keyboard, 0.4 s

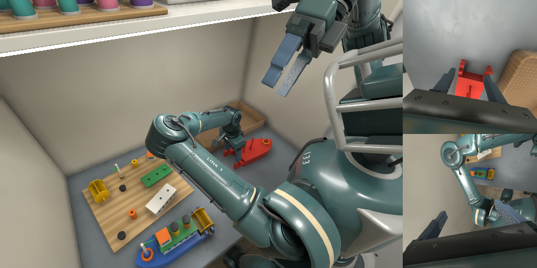R 140 167 311, -42 84 -34, 53 54 66, 110. L 143 615 548, 17 98 4, -48 4 88, 66. Base. Camera 710, 1 68 73, 100 -2 0

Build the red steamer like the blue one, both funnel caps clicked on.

L> a96 f4 s62 k2 q9 j2
